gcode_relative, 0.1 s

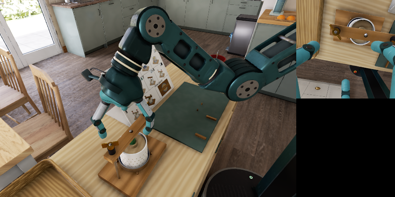R 634 129 306, 7 -3 -100, -75 -66 -3, 105, tips 0 -61 152, 52 30 153, -52 30 153. Base. Camera 542 436 626, 7 -79 -61, -100 -7 -3

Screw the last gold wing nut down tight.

G91 G1 X-2.4 Y-0.5 Z2.2 A0.0 B0.0 C0.0 S135.2
M100 (thumb) 0.0 -3.5 0.0
M100 (index) 5.0 2.8 -0.9
M100 (middle) -5.2 3.0 -0.8
